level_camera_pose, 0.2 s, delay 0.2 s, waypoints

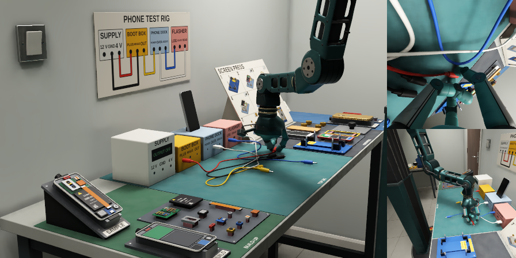R 267 442 1660, 26 81 53, 37 -59 72, 20, tips 0 29 109, 13 7 155, -10 6 153. Base. Camera 454, 0 22 98, 100 1 0
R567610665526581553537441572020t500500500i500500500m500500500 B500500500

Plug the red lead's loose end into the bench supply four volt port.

R567610665526581552537442572005t500500498i484491491m515492491
